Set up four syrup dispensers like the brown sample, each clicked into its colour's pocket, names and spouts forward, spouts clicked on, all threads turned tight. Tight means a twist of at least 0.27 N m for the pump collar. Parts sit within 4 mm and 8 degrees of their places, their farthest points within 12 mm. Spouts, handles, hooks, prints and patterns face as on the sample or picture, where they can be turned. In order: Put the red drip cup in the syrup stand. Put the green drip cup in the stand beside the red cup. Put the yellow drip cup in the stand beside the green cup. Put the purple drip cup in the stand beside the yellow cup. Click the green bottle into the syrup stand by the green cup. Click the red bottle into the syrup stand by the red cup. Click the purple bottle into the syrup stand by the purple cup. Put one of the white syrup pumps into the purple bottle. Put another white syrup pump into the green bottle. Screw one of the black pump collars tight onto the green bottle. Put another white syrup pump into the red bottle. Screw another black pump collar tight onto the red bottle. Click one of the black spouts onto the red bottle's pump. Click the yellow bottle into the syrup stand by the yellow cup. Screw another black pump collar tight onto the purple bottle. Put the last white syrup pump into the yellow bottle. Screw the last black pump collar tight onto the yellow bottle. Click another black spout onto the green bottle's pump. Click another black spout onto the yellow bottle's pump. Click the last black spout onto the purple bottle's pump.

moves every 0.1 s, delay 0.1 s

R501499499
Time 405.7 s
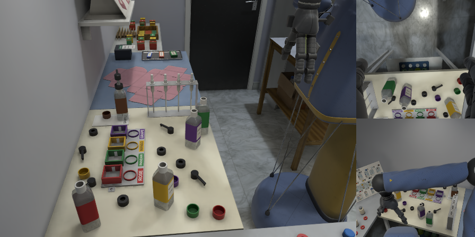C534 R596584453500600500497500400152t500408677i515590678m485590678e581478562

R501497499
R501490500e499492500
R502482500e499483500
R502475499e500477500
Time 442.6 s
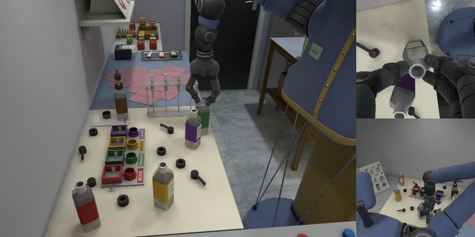C534 R528635489501600500599499484017t500480678i515519679m485520679e518506587

Rt500515492i500489495m500487494
R501499499t500522489i500485493m500482492
R501497499t500520490i500486494m500483493
R501489498500501500500t500521490i500484493m500481492
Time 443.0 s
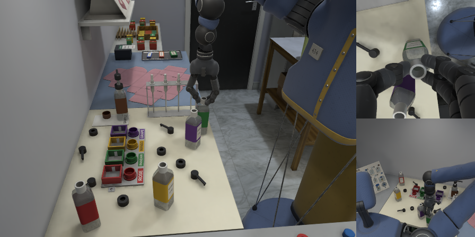C534 R528634489501600500599499484014t500482676i515518678m485519678e518505587

R500477498500503500500t500523489i500483493m500479491
R497460497500507500500e517480511
R493447495500512500500t500525487i500482492m500477490e522473511
R489438492500517500500t500526486i500480491m500476489e524471509
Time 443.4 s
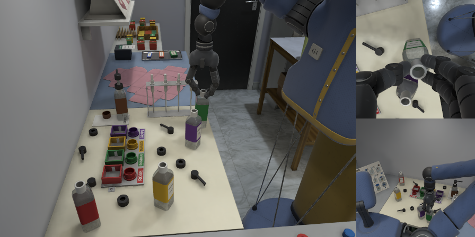C534 R526620488500600499597499475013t500482676i515517677m485519678e524497590

R485434489500520500500e523471507
R477437485500522500500e517474499
R469445481500524500500t500526487m500475489e509478490
R457462475500526499500e497485479
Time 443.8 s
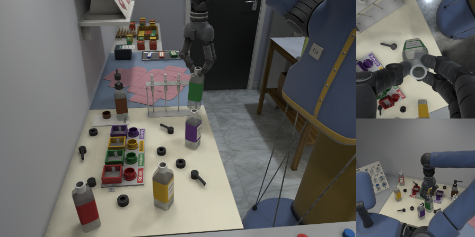C534 R516595482500600499584499446013t500483675i515517677m485519678e531485589

R447480469500526500500e486493469
R442500466500527500500e477503464
R443512466500527500500e473510463
R443519467500528501500e471514463
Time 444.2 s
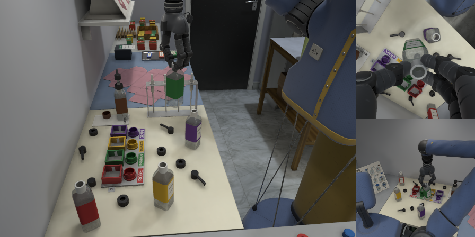C534 R493592469502600498557497418013t500483675i515517677m485519678e523484574

R444521468500528502500e472517463
R445521468499527501500e473520463
R444522468499526501500e474521461
R444523468499524501500e474523459
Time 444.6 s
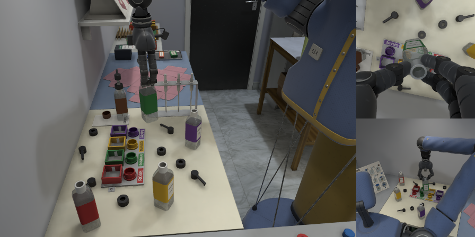C534 R469601456502600497521497402013t500483675i515517677m485519678e512491556

R446526468499522502500e475527459
R448531470499521502500e476530459
R454535474499519501500e479531462
R469533482500514501500e483529473
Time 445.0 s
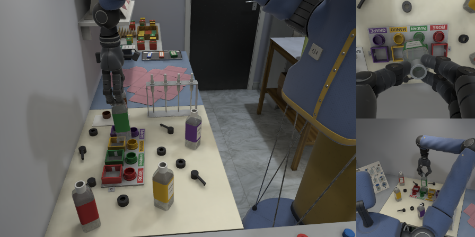C534 R447613444501600496491496401013t500483675i515517677m485519678e502501539

R483529489500509502500e487526484
R494517495e493516495
Re497507499
hold
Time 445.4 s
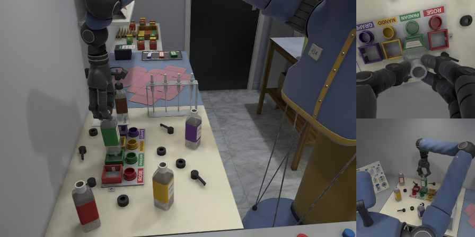C534 R442621441500600496483496402013t500483675i515517677m485519678e499507535

R502499499
hold
Rm500474488
R502503499499499501500
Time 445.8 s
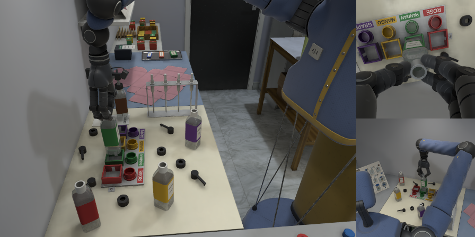C534 R442621441499600496483496402013t500483675i515517677m485519678e499507535

R505509497498497503500
R506515497498497503500
R504517498
R502518499
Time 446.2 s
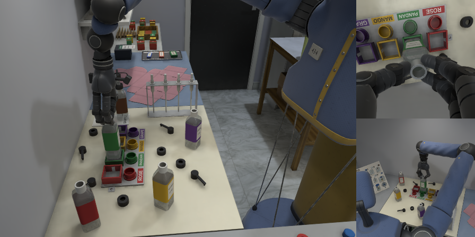C534 R444627440497600494486493401013t500483675i515517677m485519678e498511538

R501518499
R501515499e496511497
R501512499e497508497
R502510500e497508497
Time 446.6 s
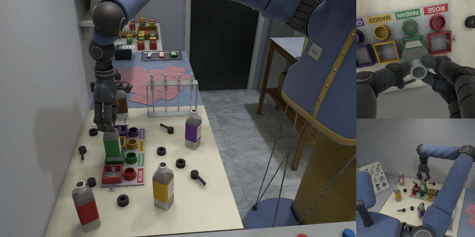C534 R443633440497600493486493401013t500483675i515517677m485519678e497514537

R502513500
R501514500t500527486i500480491m500477490
hold
hold
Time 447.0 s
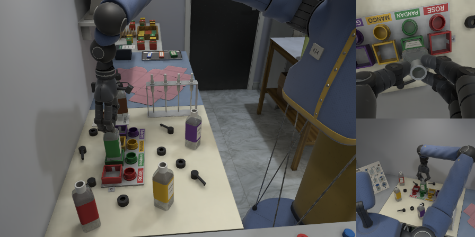C534 R444633440496600493486492401013t500483675i515518676m485518677e497515538

hold
R501504499
R501497499
R501496499
R501496499
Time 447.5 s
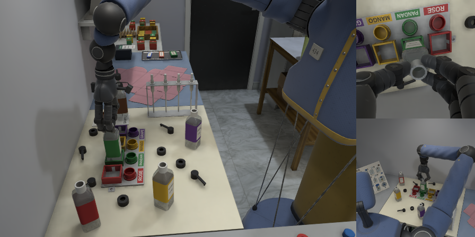C534 R443633440497600493486493401013t500483675i515517676m485518677e497514537

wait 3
R501498499t500514494i500489496m500488495
R501499499t500500499i500499500m500499500
Rt500499500i500501500m500501500
R501496499t500498500i500503500m500502500
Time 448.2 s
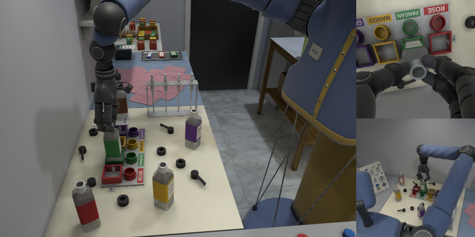C534 R444633440497600494486493401017t500480675i515519677m485520678e497514537

R501489499t500497500i500504500m500504500
R501480499500499500500t500495500i500505500m500506500
R501470497t500494501i500505501e505485496
R501463491500497500500m500503500e506480489
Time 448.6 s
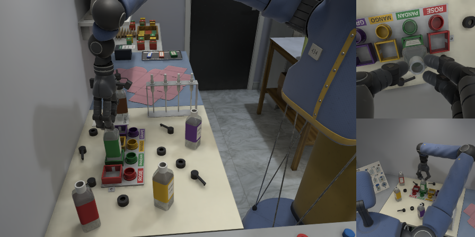C534 R443626440497600493487493401027t500475675i515524677m485525678e498510538

R499462472501489500500e505480469
R496468453502480500500t500499501e503484447
R495479439503473501500e503488431
R494485435502469501500i500501500e506491426
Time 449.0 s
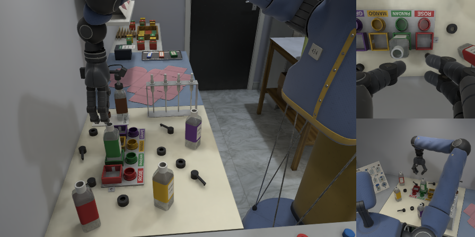C534 R441614423498600495513495401031t500472677i515525678m485526678e500502518

R494489437502468501500e509495425
R494489439502468501500e513499423
R495493439502468501500e512512424
R495499436501467501500e509530422
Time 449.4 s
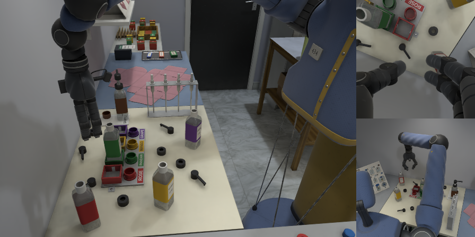C534 R438610397500600497556498417031t500472677i515526678m485526678e505501487

R495511439501470500500e511538424
R495521446501475501500
R498525462501482501500
R500524478500488501500
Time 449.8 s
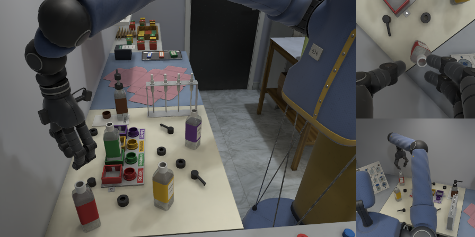C534 R436618375502600499582498443032t500472677i515526678m485526678e510514459

R500516493
R500506500500498501500
hold
R502499500
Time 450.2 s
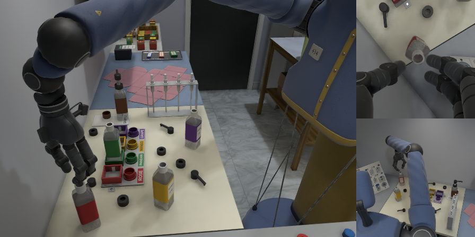C534 R436622373502600499585498448032t500472677i515526678m485526678e511517455

hold
hold
hold
R502500501
hold
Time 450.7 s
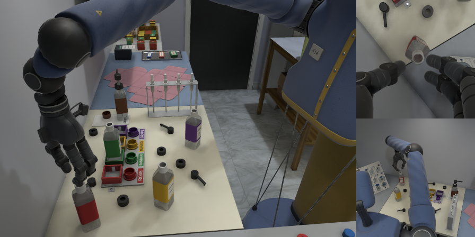C534 R436622372501600499585498448032t500472677i515526678m485526678e510517456

hold
hold
R503512500
R504525500
